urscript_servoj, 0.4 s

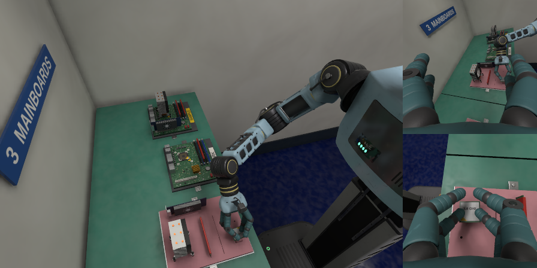R joints 18 28 -35 97 69 -74 28, 423 -42 59, -4 66 -75, 100 6 0, 10, tips 19 -13 131, 19 12 131, -19 16 132, -19 -16 132. L joints 10 33 27 123 -73 86 -147, 425 225 417, 38 -91 -18, -88 -30 -36, 112, tips 19 66 131, 19 -66 131, -19 -66 131, -19 66 131. Torso joints 791. Base. Camera 611 205 813, -18 -67 -72, -96 27 -1
servoj([0.3173, 0.4879, -0.6182, 1.6951, 1.2084, -1.2961, 0.4850]) # right
rq_move(233) # right
set_thumb([0.019, -0.013, 0.131]) # right
set_index([0.019, 0.012, 0.131]) # right
set_middle([-0.019, 0.016, 0.132]) # right
set_ring([-0.019, -0.016, 0.132]) # right
servoj([0.1762, 0.5730, 0.4786, 2.1458, -1.2691, 1.5039, -2.5646]) # left
rq_move(0) # left
set_thumb([0.019, 0.066, 0.131]) # left
set_index([0.019, -0.066, 0.131]) # left
set_middle([-0.019, -0.066, 0.131]) # left
set_ring([-0.019, 0.066, 0.131]) # left
set_torso([0.791])
set_base([0.000, 0.000, 0.0000])

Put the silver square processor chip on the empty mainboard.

servoj([0.1606, 0.6846, -0.3841, 1.9119, 1.2325, -1.2309, 0.7429]) # right
rq_move(232) # right
set_thumb([0.019, -0.014, 0.131]) # right
set_index([0.019, 0.014, 0.131]) # right
set_middle([-0.019, 0.009, 0.130]) # right
set_ring([-0.019, -0.010, 0.130]) # right
